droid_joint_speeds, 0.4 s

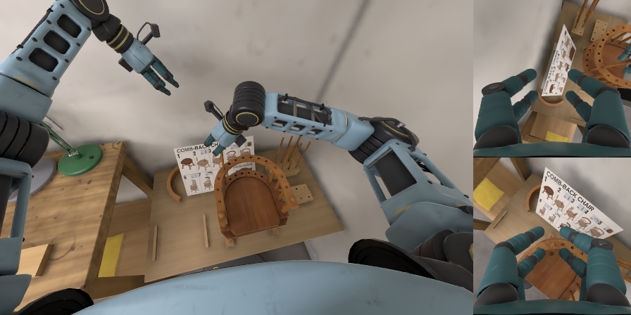R joints 72 32 -71 115 64 -81 125, 467 3 500, 34 34 -88, 70 -71 -1, 20, tips 19 -18 131, 19 18 131, -19 18 131, -19 -18 131. L joints 94 25 -69 51 98 -88 48, 646 141 616, 17 -45 -88, -93 -37 0, 42, tips 18 29 131, 19 -29 131, -19 -29 131, -19 29 131. Torso joints 802. Base. Head -8 54. Camera 127 -10 892, 57 -8 -81, -14 -99 0

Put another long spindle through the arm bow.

[0.09, 0.01, 0.10, 0.00, 0.13, -0.10, -0.01, 0.82, 0.000, 0.000, 0.000, 0.000, 0.000, 0.000, 0.000, 0.000, 0.000, 0.000, 0.000, 0.000, 0.00, 0.00, 0.00, 0.00, 0.00, 0.00, 0.00, 0.62, 0.000, 0.000, 0.000, 0.000, 0.000, 0.000, 0.000, 0.000, 0.000, 0.000, 0.000, 0.000, 0.000, 0.000, 0.000, 0.000, 0.00, 0.00]
